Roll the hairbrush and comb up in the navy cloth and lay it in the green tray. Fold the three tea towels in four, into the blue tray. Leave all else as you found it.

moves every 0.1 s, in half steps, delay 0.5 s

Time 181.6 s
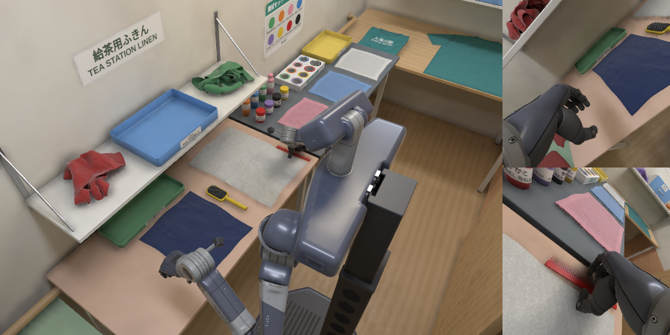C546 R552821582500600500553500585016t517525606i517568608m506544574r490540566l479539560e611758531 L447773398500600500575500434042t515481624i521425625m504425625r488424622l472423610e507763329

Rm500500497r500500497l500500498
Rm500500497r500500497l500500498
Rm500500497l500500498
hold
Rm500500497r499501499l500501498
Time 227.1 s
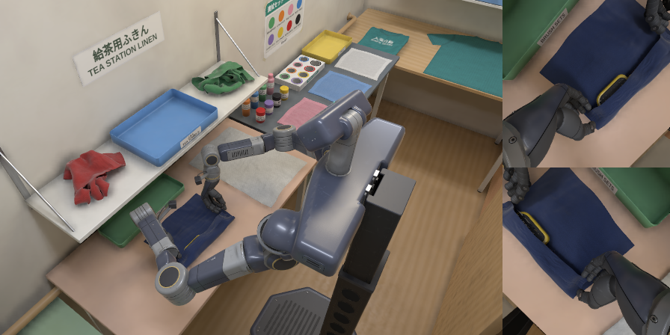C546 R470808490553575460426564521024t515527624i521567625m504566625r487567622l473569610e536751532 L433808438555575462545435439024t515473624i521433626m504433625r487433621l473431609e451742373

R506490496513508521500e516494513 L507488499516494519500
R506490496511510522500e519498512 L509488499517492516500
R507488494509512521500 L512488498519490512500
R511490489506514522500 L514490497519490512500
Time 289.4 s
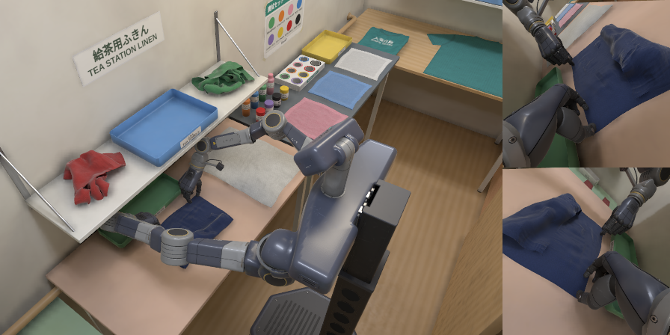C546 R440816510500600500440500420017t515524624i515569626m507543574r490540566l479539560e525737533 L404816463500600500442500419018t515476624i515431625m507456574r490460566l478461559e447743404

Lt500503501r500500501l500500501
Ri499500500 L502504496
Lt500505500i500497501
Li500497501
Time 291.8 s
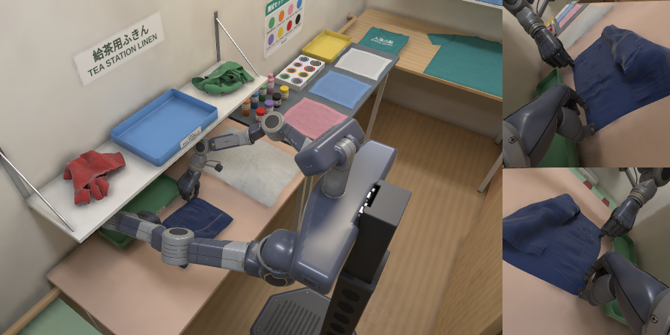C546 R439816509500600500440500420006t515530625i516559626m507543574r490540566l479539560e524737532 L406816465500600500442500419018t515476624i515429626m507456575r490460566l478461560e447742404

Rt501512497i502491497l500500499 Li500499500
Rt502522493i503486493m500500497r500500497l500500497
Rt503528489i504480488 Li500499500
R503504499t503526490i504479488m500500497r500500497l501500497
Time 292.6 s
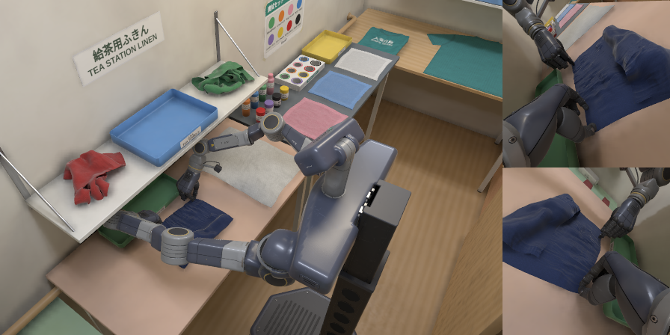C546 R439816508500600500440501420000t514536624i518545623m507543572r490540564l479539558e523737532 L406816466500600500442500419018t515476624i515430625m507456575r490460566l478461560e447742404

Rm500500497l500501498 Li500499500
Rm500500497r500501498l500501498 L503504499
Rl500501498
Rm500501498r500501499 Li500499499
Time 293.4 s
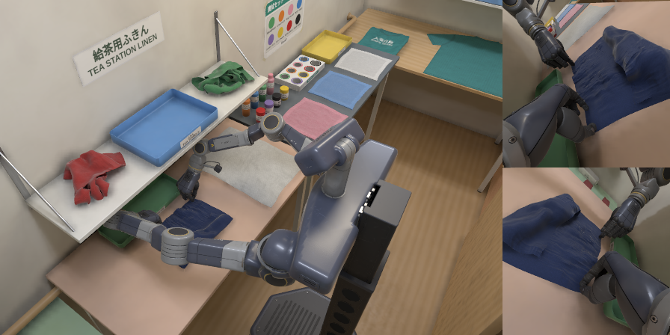C546 R439816508500600500440500420000t512538623i518545624m507544564r490541557l478541552e523737532 L406816466500600500442500419018t515476624i515431626m507456575r490460566l478461560e447742404

L503504499
Li500500501
L503506499
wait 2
L503506497
hold
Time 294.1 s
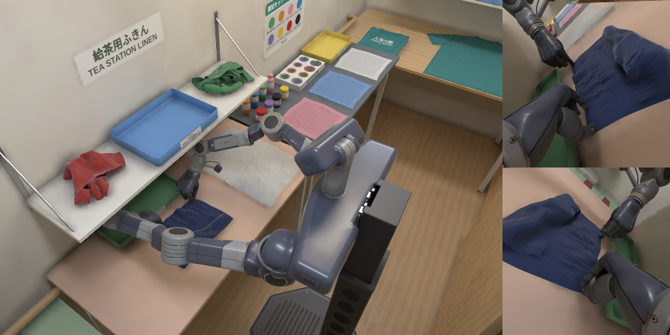C546 R439816508500600500440500420000t512538623i518545624m507545563r490543556l478542551e523737532 L406816466500600500442500419018t515476624i515431625m507456575r490460566l478461560e447742404

hold
hold
hold
hold
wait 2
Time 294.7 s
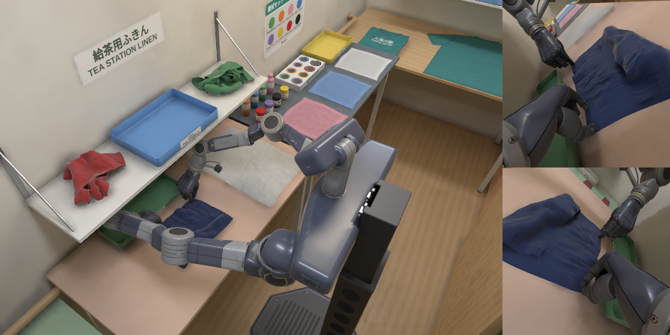C546 R439816508500600500440500420000t512538623i518545624m507545563r490543556l478542551e523738532 L406816466500600500442500419018t515476624i515431626m507456575r490460566l478461560e447742404

L503504499
hold
L503506499
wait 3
L503504497
hold
Li500499500
hold
L503506499
hold
hold
L503504497
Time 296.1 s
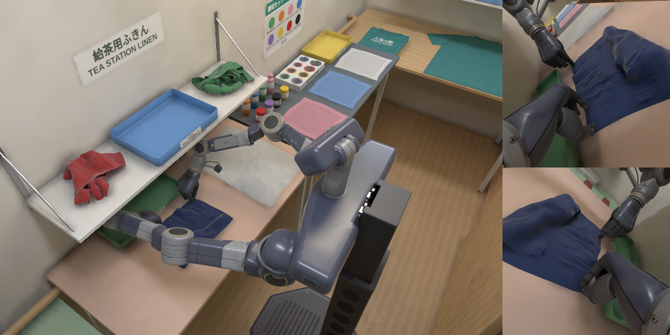C546 R439816508500600500440500420000t512538623i518545624m507545563r490543556l478542551e523737532 L406816466500600500442500419018t515476624i515431625m507456575r490460566l478461560e447742404

hold
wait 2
L503506499
hold
hold
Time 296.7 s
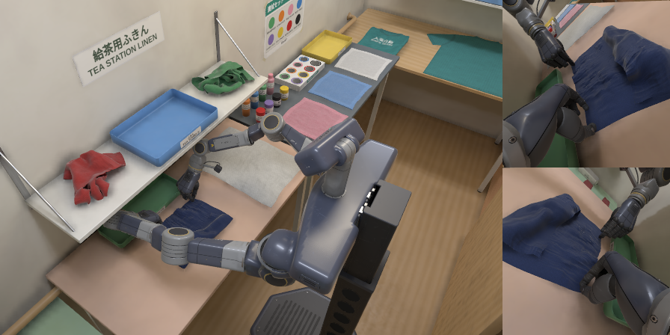C546 R439816508500600500440500420000t512538623i518545624m507545563r490543556l478542551e523737532 L406816466500600500442500419018t515476624i515431625m507456575r490460566l478461560e447742404

L503504497
hold
hold
hold
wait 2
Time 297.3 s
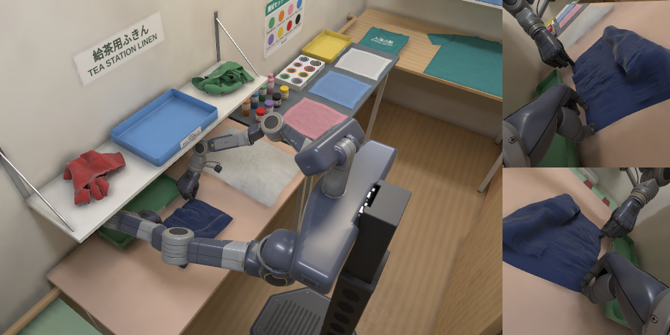C546 R439816508500600500440500420000t512538623i518545624m507545563r490543556l478542551e523737532 L406816466500600500442500419018t515476624i515431625m507456575r490460566l478461560e447742404

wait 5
L503506499
hold
L503504497
hold
hold
hold
hold
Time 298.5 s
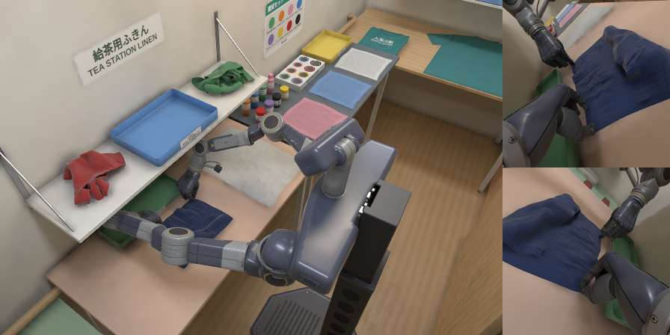C546 R439816508500600500440500420000t512538623i518545624m507545563r490543556l478542551e523737532 L406816466500600500442500419018t515476624i515431625m507456575r490460566l478461560e447743404

hold
hold
L503506499
hold
L503504499
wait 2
L503506497
hold
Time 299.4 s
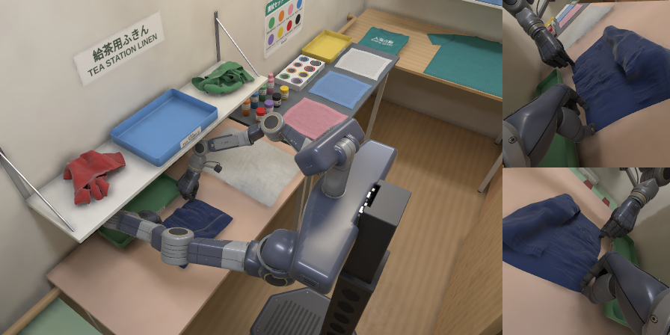C546 R439816508500600500440500420000t512538623i518545624m507545563r490543556l478542551e523737532 L406816466500600500442500419018t515476624i515431625m507456575r490460566l478461560e447743404

L503504497i499500501
hold
L503506499
L503506499
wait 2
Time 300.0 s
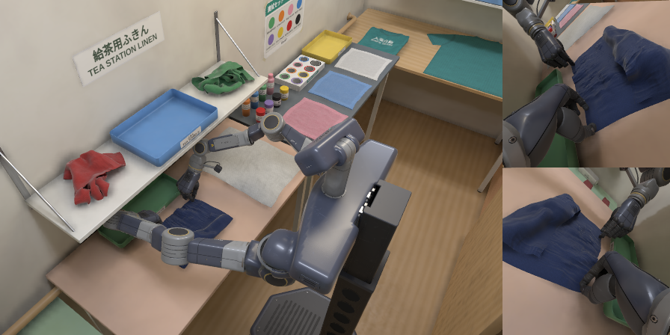C546 R439816508500600500440500420000t512538623i518545624m507545563r490543556l478542551e523737532 L406816466500600500442500419018t515476624i515431625m507456575r490460566l478461560e447742404

L501504498i500499499
hold
L503504499
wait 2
R503498499 L503498497t500502500i500496500
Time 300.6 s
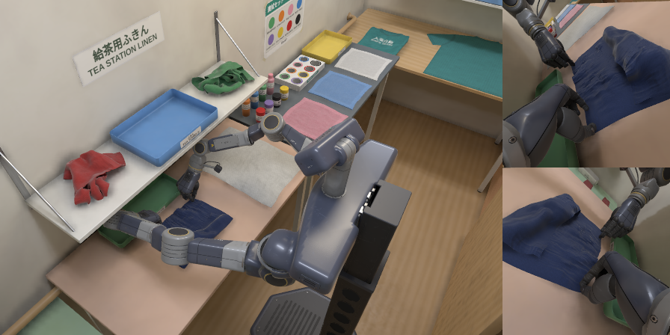C546 R439816508500600500440500420000t512538623i518545624m507545563r490543556l478542551e523738532 L406816466500600500442500419017t515476624i514431626m507456575r490460566l478461560e447742404

R503492499 L503492499i501495500
R503486499 L503488499500500500500
R503484499e498500499 L504486500t500501500i500499500e501508498
R504490500e498504499 Li499501500
Re499502497
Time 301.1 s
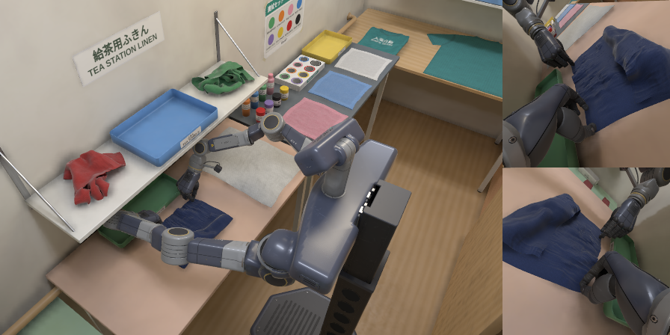C546 R439816508500600500440500420000t512538623i518545624m507545563r490543556l478542551e524737532 L406816466500600500442500419018t515476624i515431625m507456575r490460566l478461560e447742404

hold
Rt505520492i503484492m500501499r500501499l500501499
Rt504511496i502493496m500501497r500501498l500501498
Rt503502499i501501500r500501498
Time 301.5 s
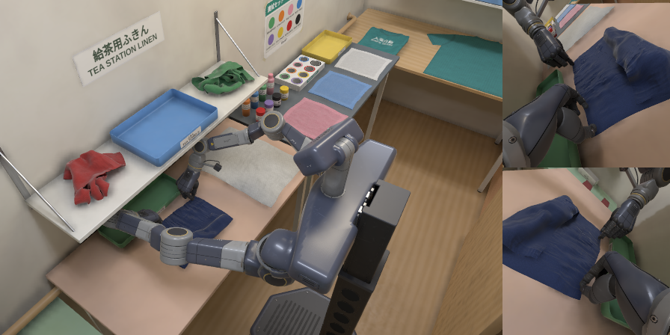C546 R438814508500600500440500420000t512538623i518545624m507545563r490543556l478542551e524736532 L406814466500600500442500419022t515478624i515426625m507456575r490460566l478461560e447742403

Rt502501499i500502500m500499501r500499501l501499501
R503498499m500499504r500498503l501498503 Lt500504501i501496502m499500504r500500501
Ri499500500m500499505r500498504l501498504 Lt500514502i502488502m499498519r500502512l501501504
Rm500499504r500499504l501499503 Lt500525501i503477501m497477541r499493537l501500525
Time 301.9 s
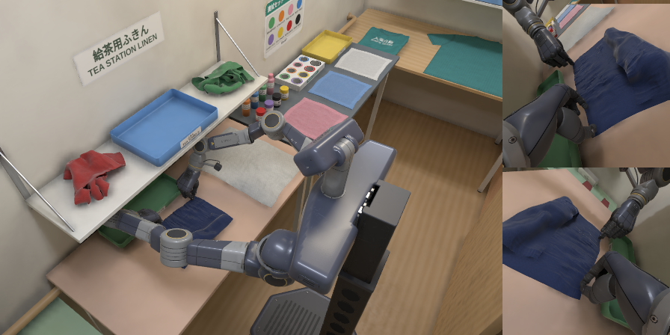C546 R439814508500600500440500420000t513538623i519546624m507546562r490544555l478543550e524736532 L406814466500600500442500419022t515478624i515427625m507456575r490460566l478461560e447742403

Rt501502500i500499500m500499503l500500502 Lt500527498i503477498m497446543r497456553l497476545
Rm500500502l500500502 Lt500520497i505481497m499448528r498439540l492442538
Lm501462508r499449515l493438515
Ri500498499m500500501 Li502495499m501483500r500477500l496463497
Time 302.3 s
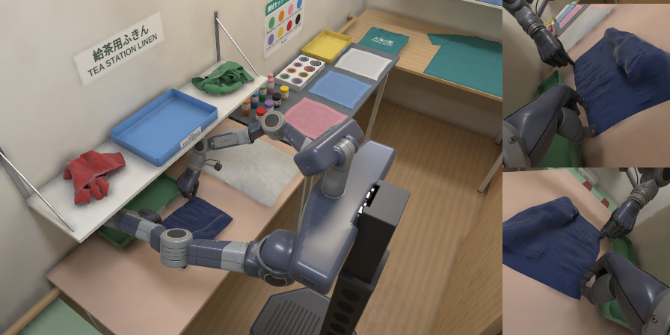C546 R439814508500600500440500420000t514537623i518549624m507545564r490542557l478541552e524736532 L406814466500600500442500419029t515484625i516421627m506457582r490461570l479461561e447742403

Rt501503499 Lr500487498l500488495
Ll500495498
Ri500499500 Ll501498499
Rt501500501i500503502m500500502r500500501
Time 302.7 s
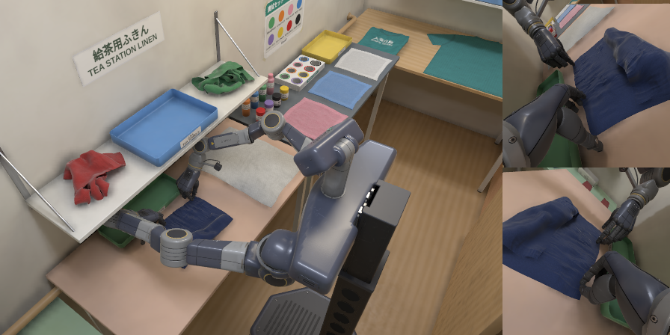C546 R439814508500600500440500420000t514537623i518549625m507544567r490542560l478540555e524736532 L406814466500600500442500419096t515512623i521395624m504398626r488403623l472404606e447742403

Rt501490503i499519504m499497514r500496506l501499502 Ll500499499
Rt500471504i500540503m498515542r500497530l503495518
Rt500456499i503549498m498548552r496530557l500509543 Ll500499500
Rt501463497i504535496m498561538r496559553l494544549 Ll500501501
